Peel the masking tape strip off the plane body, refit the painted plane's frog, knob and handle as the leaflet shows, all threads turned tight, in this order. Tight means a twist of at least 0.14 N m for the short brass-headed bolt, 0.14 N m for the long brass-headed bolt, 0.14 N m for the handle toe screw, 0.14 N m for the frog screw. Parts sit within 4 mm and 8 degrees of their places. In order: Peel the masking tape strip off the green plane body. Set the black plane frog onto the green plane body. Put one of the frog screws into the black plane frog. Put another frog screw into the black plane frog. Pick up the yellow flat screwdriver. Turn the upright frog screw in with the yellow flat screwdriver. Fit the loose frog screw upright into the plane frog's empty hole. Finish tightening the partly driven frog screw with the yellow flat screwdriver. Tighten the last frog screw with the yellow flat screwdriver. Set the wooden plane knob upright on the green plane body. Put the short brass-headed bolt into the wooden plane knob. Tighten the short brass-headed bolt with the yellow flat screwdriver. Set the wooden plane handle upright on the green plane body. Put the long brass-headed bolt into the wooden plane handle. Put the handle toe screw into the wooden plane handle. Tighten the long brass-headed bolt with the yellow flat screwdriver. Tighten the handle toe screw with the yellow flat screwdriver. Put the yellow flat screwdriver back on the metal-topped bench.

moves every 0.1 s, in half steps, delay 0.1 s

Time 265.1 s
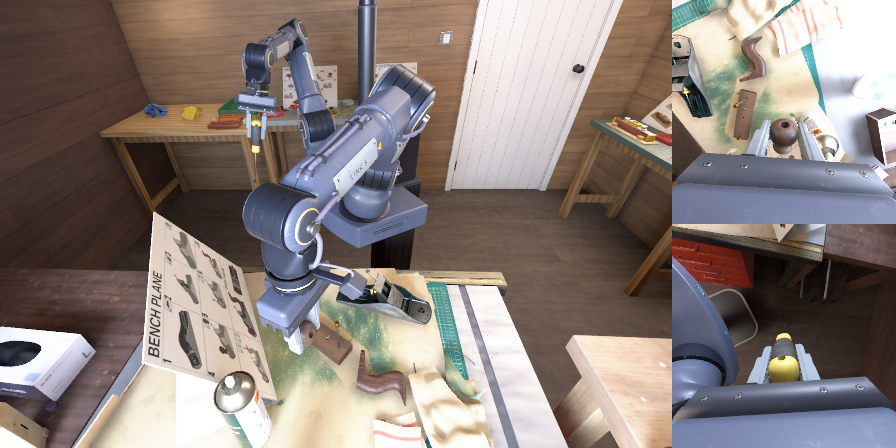C536 R429591496480597483403479491032e458529582 L481609325503600499458500409038e524536388

L475506570496416474500
L475506570501416475500
L475506572505414474500
L473506571510416476500
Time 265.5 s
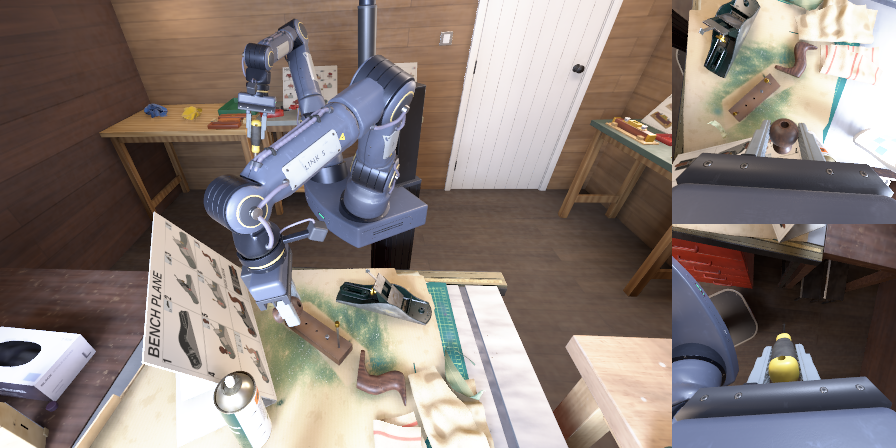C536 R429591496480597483403479491032e458529582 L475611339521598503517500401038e516534391

L472506573512416478500
L470506576517416478500e470522484
L468504576520416482500e479520485
L464504577521416486500e489514491
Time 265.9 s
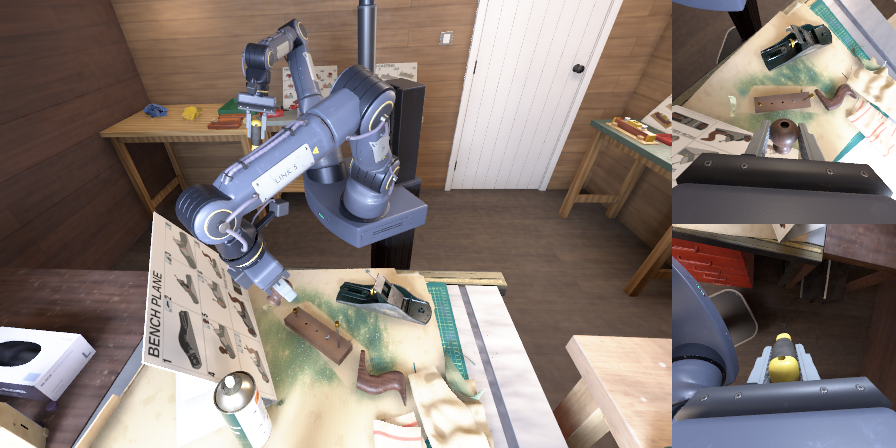C536 R429591496480597483403479491032e458529582 L468613353528592527570500428038e508538389

L461504578523416487500e499506496
L459504579524416491500
L453506581526414496500
L448506584525414501500
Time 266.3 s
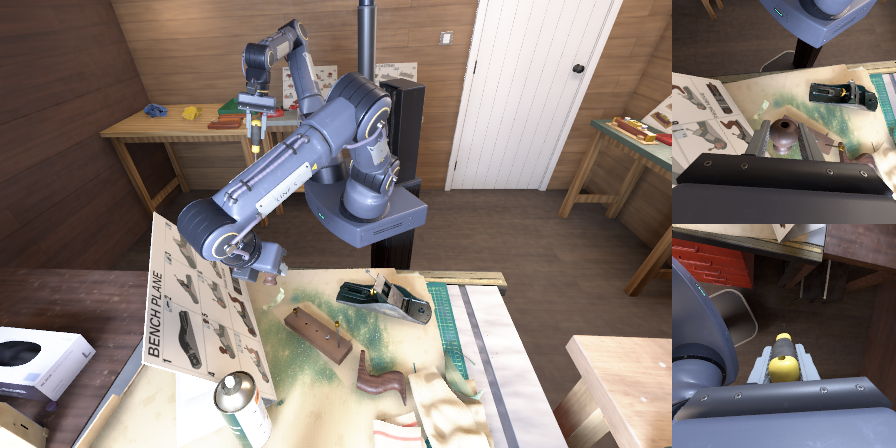C536 R429591496480597483403479491032e458529582 L460614369512583554598499479038e507539388

L445506587526416505500
L448504584521430506500
L456506576514454504500
L468504555507476502500
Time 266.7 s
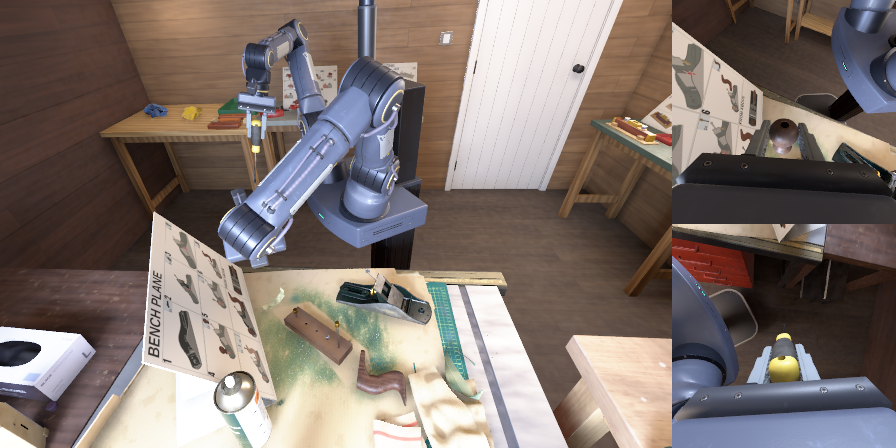C536 R429591496480597483403479491032e458529582 L449616386477573565594499535038e513534392

L485502525
hold
L502498501
hold
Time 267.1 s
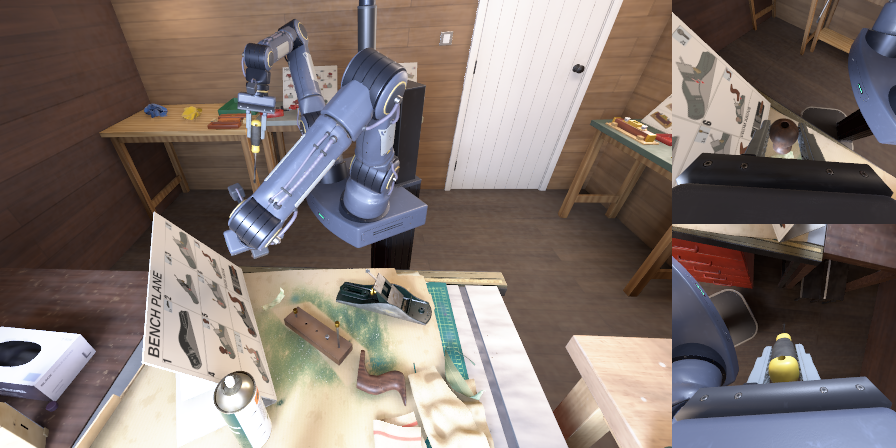C536 R429591496480597483403479491032e458529582 L444616392469570564590499544038e514532394

B500500502
B499501510
B498502522
B497503534
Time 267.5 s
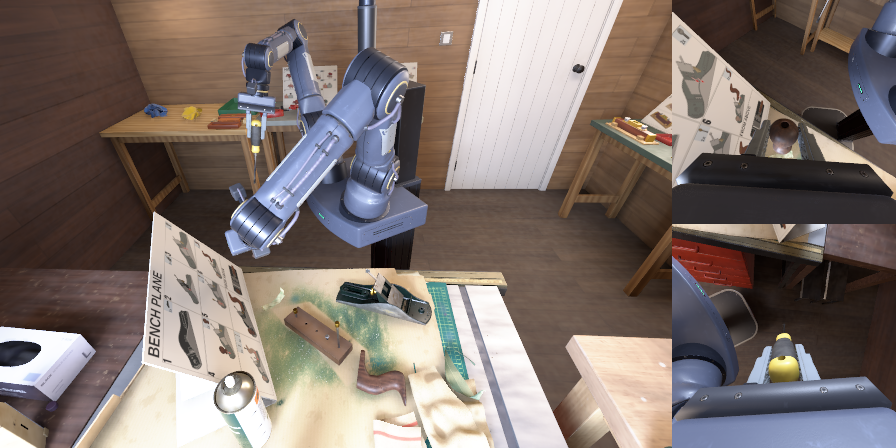C536 R429591495481597483403479490032e457529582 L445616392469570564589499545038e516532394

B496504545
B495505556
B494505565
B494505570
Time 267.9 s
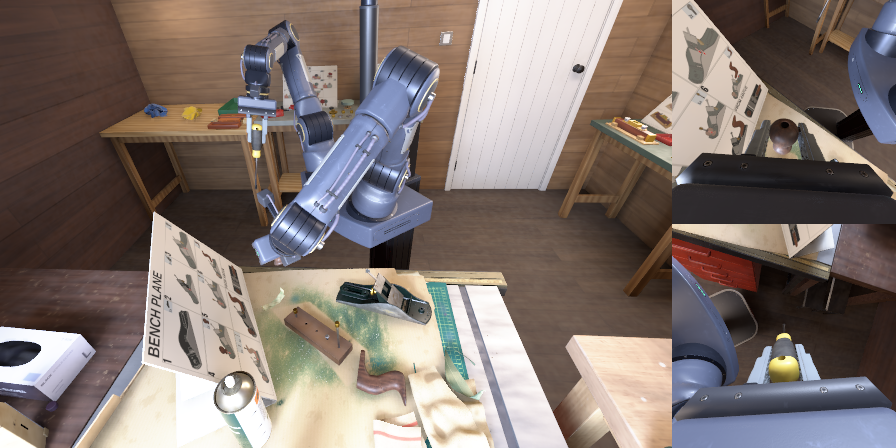C536 R432591484483597480405479478032e450529574 L461616384461570559583499556038e531532395

B493506577
B493507580
B492507583
B492506583
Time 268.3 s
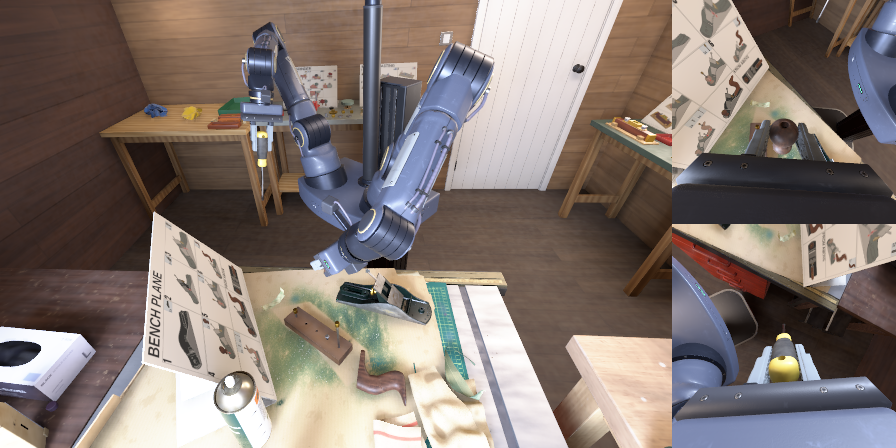C536 R440591467487597477412479458032e439529558 L490616374449570550569499572038e556532400

B492506582
B494506575
B494506571
B495505563
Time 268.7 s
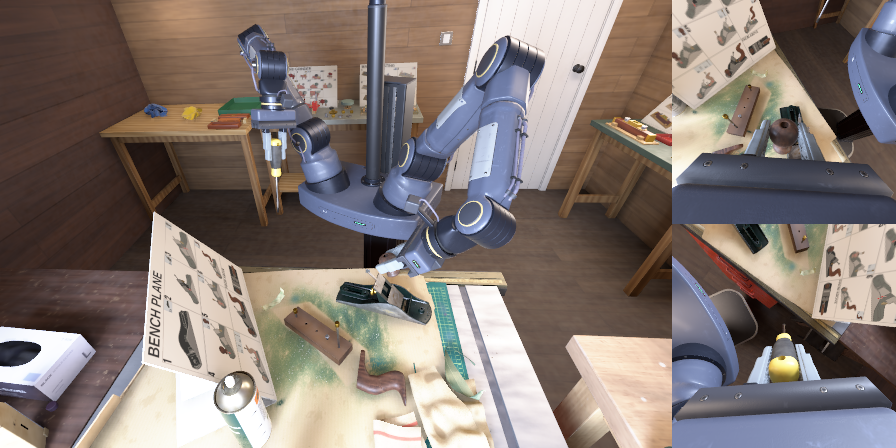C536 R454591450493597475424479439032e431529538 L523616372439570537551499586038e581532412

B495504554
B496503542
B497503533
B498502520
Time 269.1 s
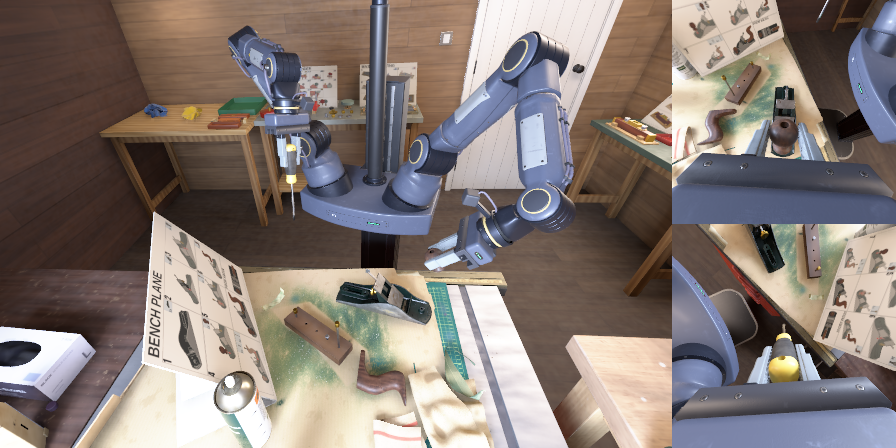C536 R465591441497597474434479428032e428529524 L546616374434570527536499593038e596532423

hold
hold
hold
hold
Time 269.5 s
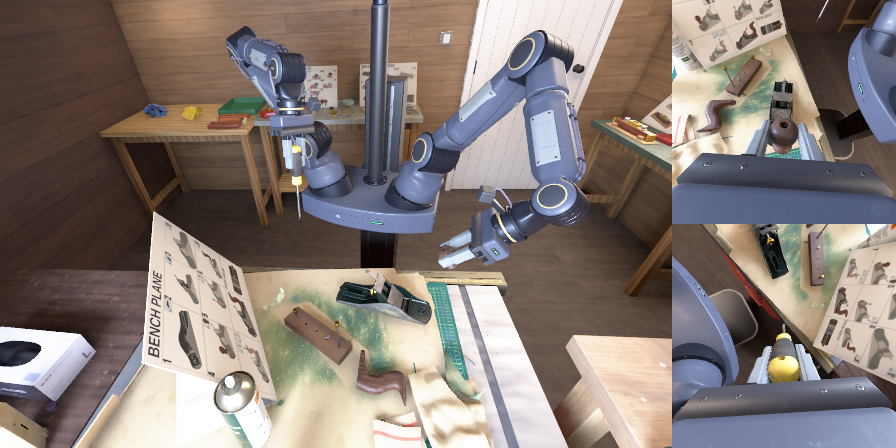C536 R468591439498597474437479425032e428529521 L551616375433570524533499594038e600532426

hold
L493532504505500517500
L483568507512500534500
L479596508519500549500
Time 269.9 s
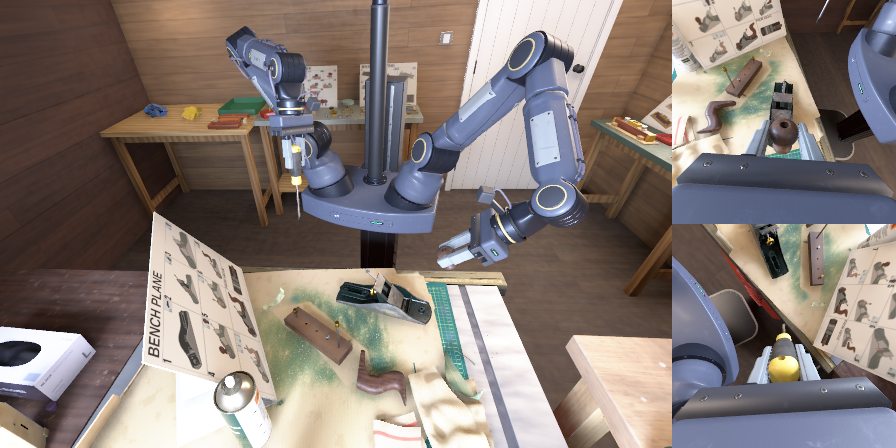C536 R467591439498597474437479426032e428529521 L550618375431568525533499594038e600533424

L478598509520500553500
L479592508514500540500
L482582510507500523500
L484568509
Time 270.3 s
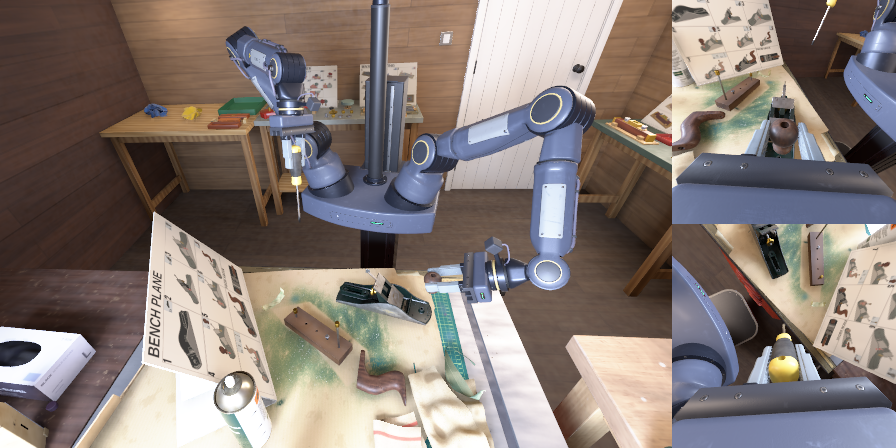C536 R468591439498597474437479426032e428529521 L546638376413538532534499594038e609556407

L488556508
L493530506
L497510503
hold
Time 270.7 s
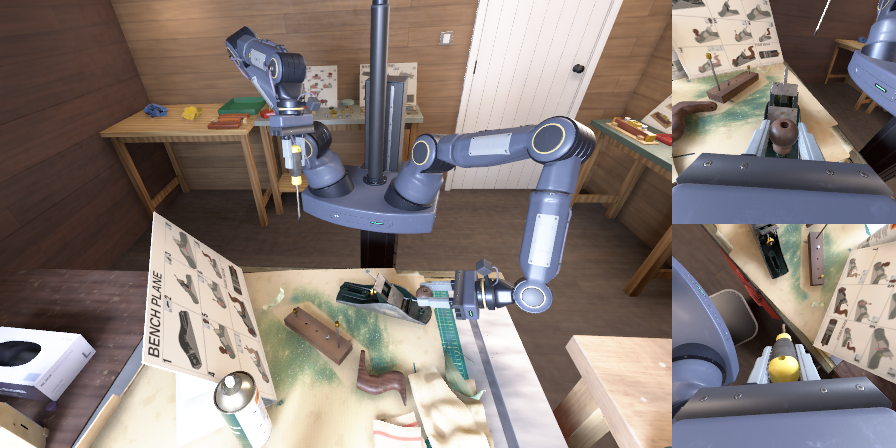C536 R467591439498597474437479425032e428529521 L543650378412534532534500594038e610566401

L501498502
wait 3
L502498501
hold
hold
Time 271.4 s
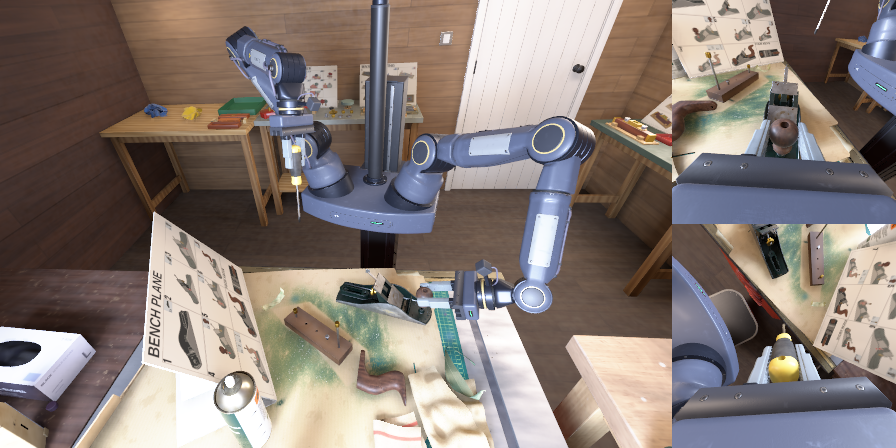C536 R467591439498597474437479426032e428529521 L543650378412534532534500594038e610566401

hold
L499508502500500506500
L497516505501500510500
L499518502500500508500
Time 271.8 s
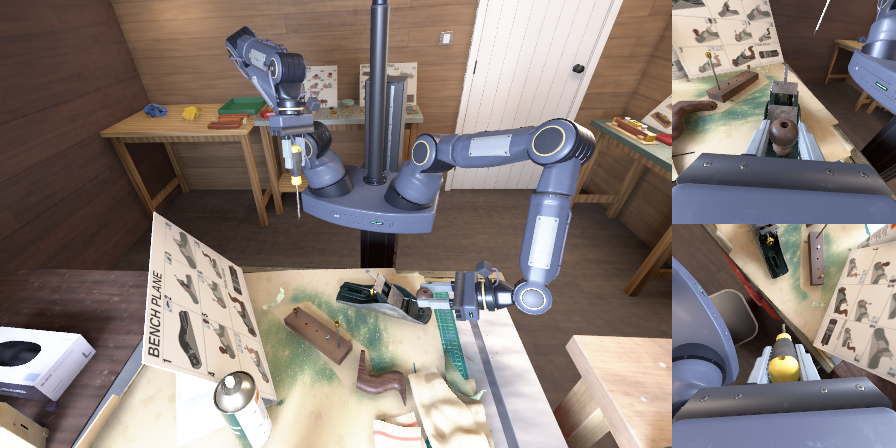C536 R467591439498597474437479426032e428529521 L543651378411532532534500594038e610567401

L501512502499500504500
hold
hold
L499498502
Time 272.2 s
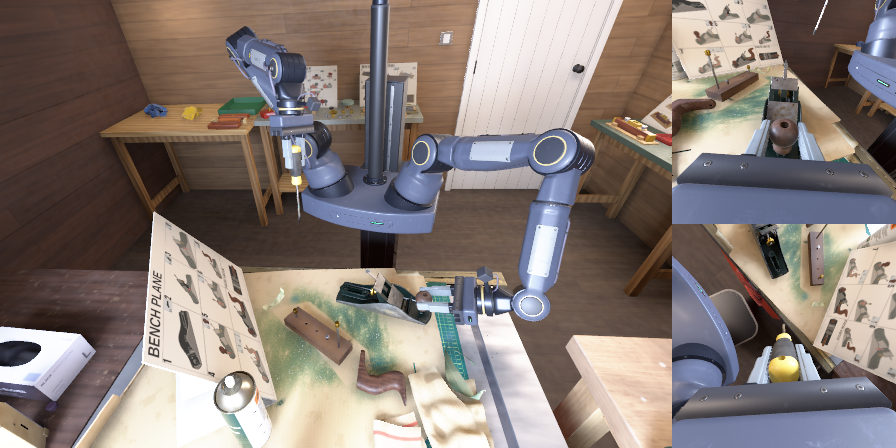C536 R467591439498597474437479426032e428529521 L543654378410529532534502594038e611571400

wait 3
L501500502
L498502501
L498506501
L499506502
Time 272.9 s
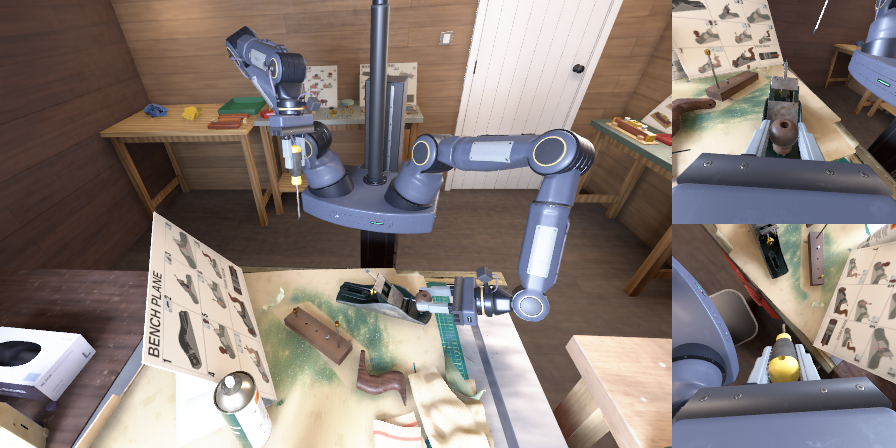C536 R467591439498597474437479426032e428529521 L543654378410529532534501594038e611572400

L501508502
L501498502
hold
hold
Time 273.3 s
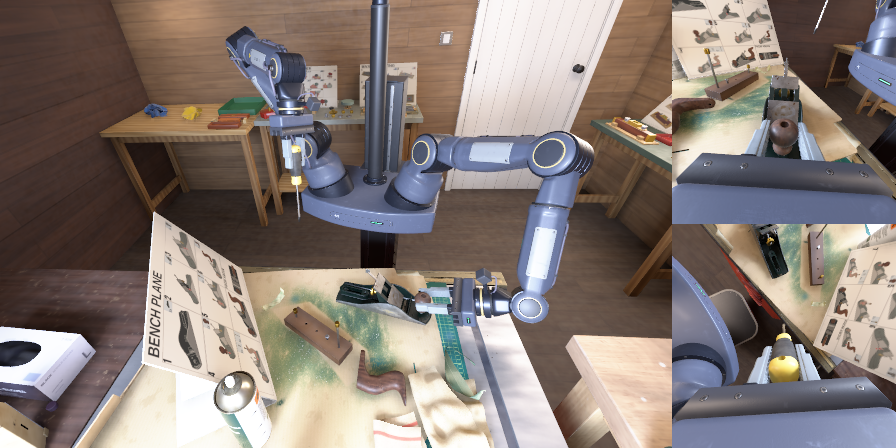C536 R467591439498597474437479426032e428529521 L543655378410529532534502594038e611573399

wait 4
L501500502
hold
L501502502
hold
L501502502
hold
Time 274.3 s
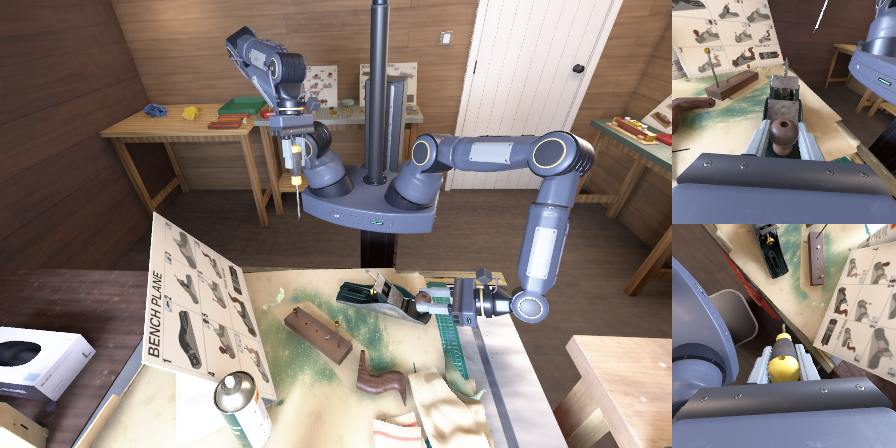C536 R467591439498597474437479426032e428529521 L543655378410529532534502594038e611572399

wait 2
L501502504
L502502501
L502502499
L500502500
hold
L499498504
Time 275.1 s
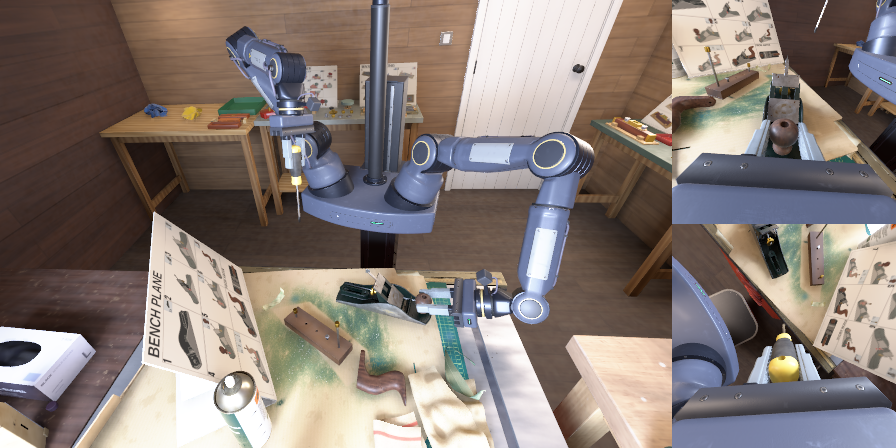C536 R467591439498597474437479426032e428529521 L543655377410529532534501594038e611573399

L501500504
hold
L501502502
L501502502
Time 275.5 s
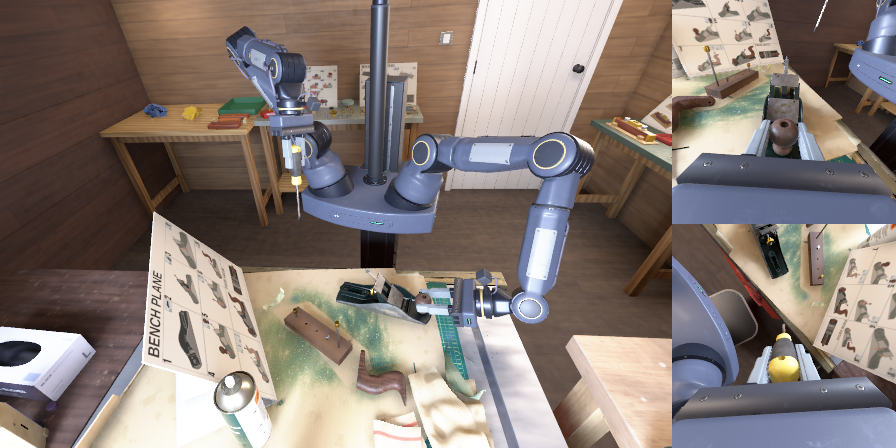C536 R467591439498597474437479426032e428529521 L543656378410529532534502594038e611573399

L499502502
L499502502
L499502502
L501502502
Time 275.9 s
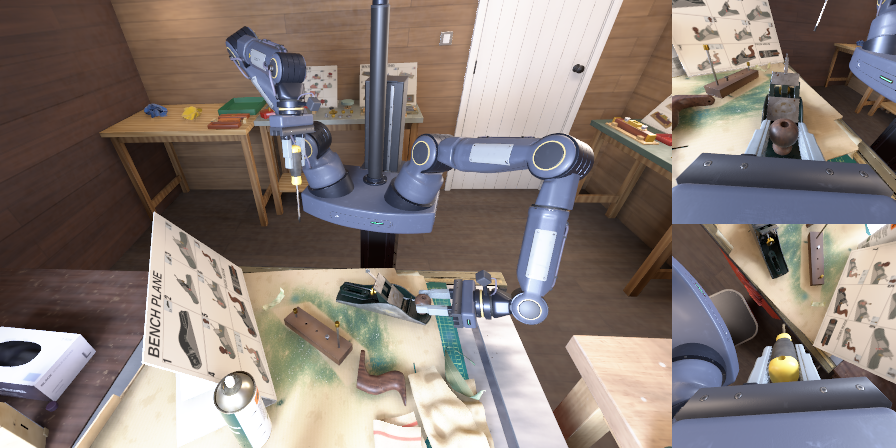C536 R467591439498597474437479426032e428529521 L543656378410529532534501594038e611573399

L501502502
L501502502
hold
L501502502
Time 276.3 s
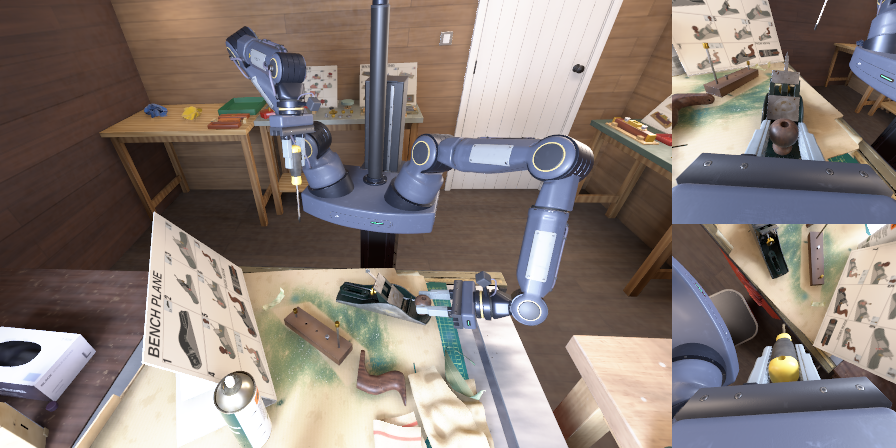C536 R467591439498597474437479426032e428529521 L543657378410529532534501594038e611574399

L499502502
L499504502
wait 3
L501502502500500500500
hold
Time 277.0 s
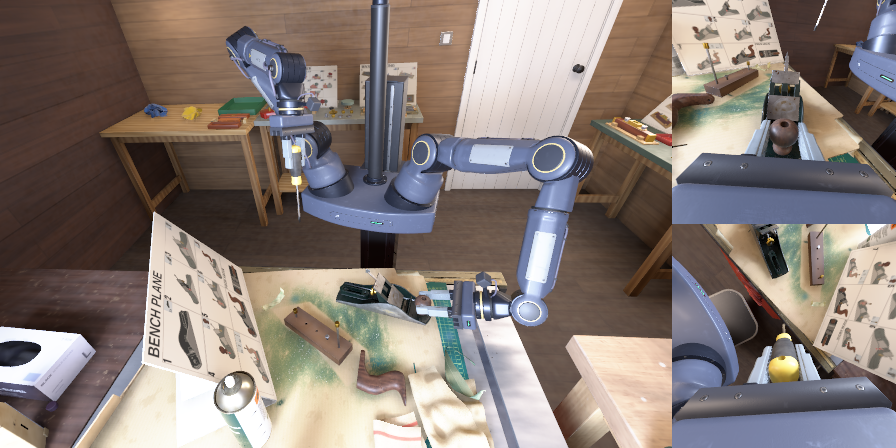C536 R467591439498597474437479426032e428529521 L543657378410529532534501594038e611575399

hold
L501498502
hold
L501498502500500500500
hold
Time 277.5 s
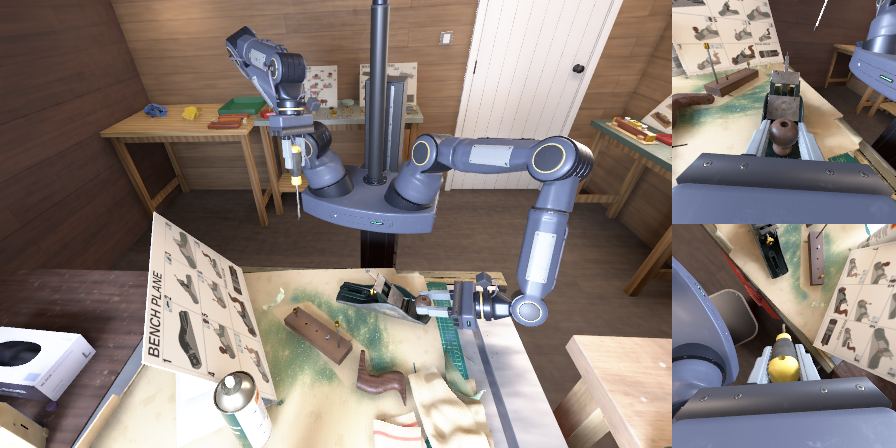C536 R467591439498597474437479426032e428529521 L543657377410528533534501594038e611575399

hold
L499498502500500500518
hold
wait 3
L501500502
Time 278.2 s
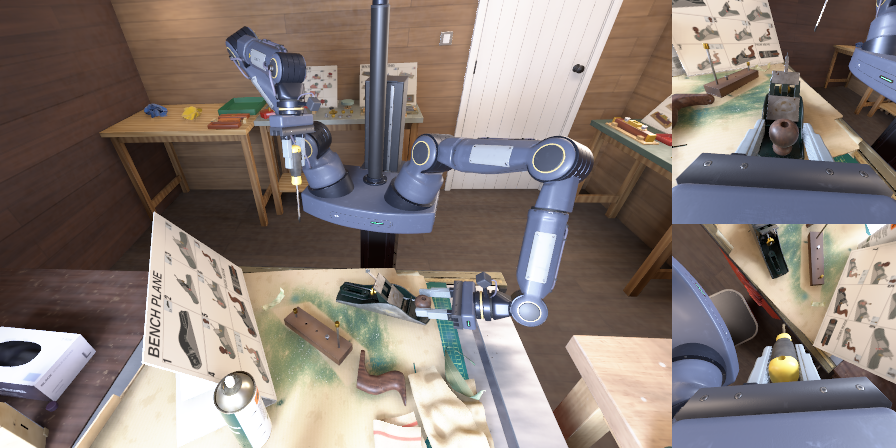C536 R467591439498597474437479426032e428529521 L543657378410528533534501594056e611575399

hold
hold
L501498502
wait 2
L519468494
L535436490499504498500
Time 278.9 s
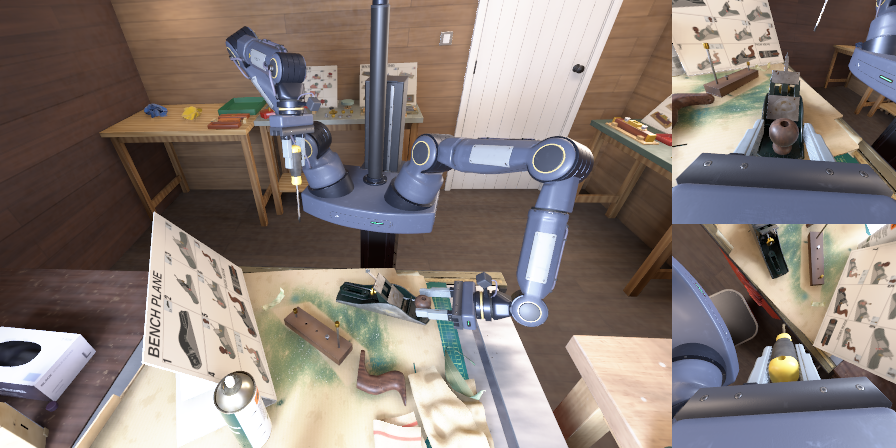C536 R467591439498597474437479426032e428529521 L543657378410528533534501594056e611575399

L529420498496520495500
L507422510493542492500
L494436516492558488500
L493450519490566488500
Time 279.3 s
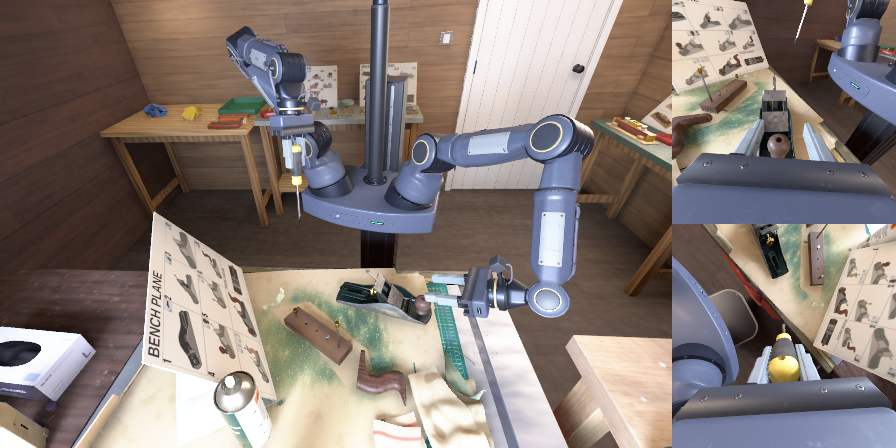C536 R468591439498597474437479426032e428529521 L548641377419534548552502585056e608565401

L493460519488568489500
L492464515486568489500
L489470512485568490500
L486474510485570492468
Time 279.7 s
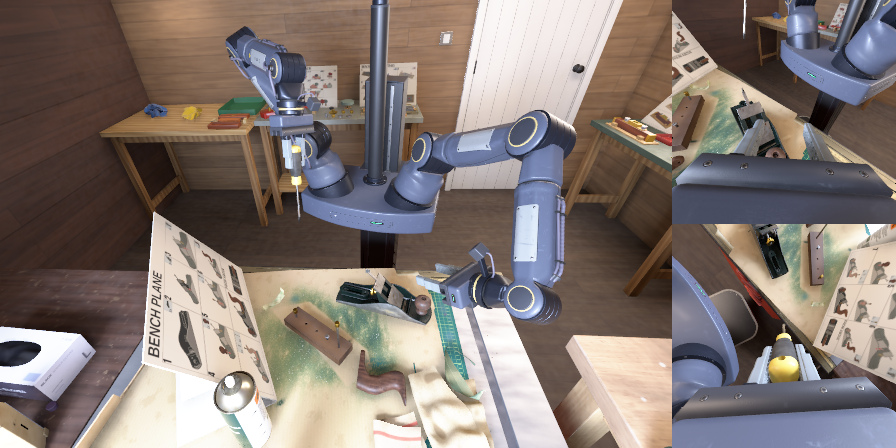C536 R467591439498597474437479426032e428529521 L546633380453545576585502552056e595561397

L483482507484570494500
L481486506482568497500
L480488504483570499500
L479492500484568501500
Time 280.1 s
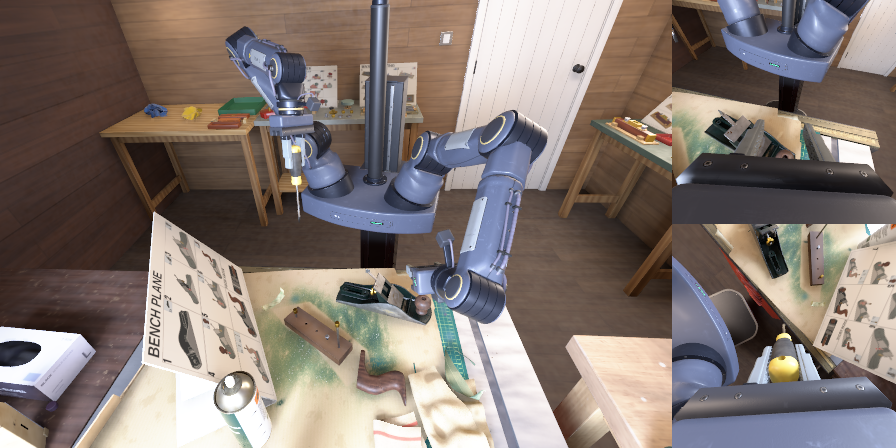C536 R467591439498597474437479426032e428529521 L543630381495556583600502505048e580560393

L479496498482570503500
L478500496483568505500
L477502494483568507500e452490508
L475502493484568509500e461488509
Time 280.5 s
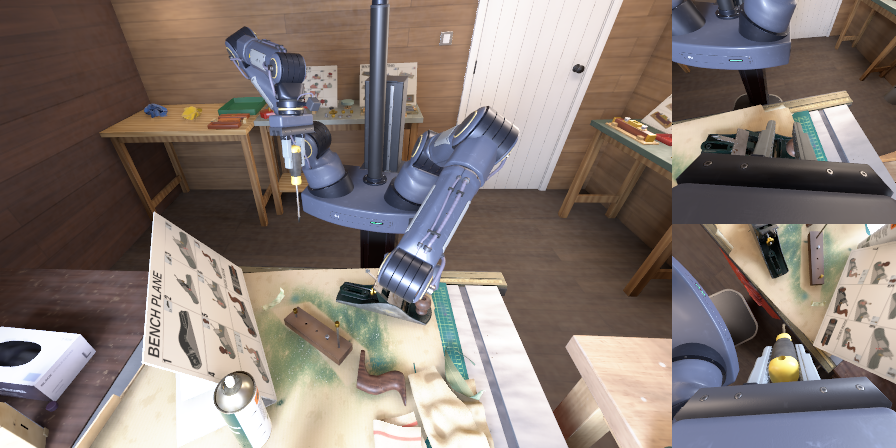C536 R467591439498597474437479426032e428529521 L538629380532565569590501457024e567558393

L474504491487570512500
L474504491487570512500
L472504490489568514500
L472502490490566515500
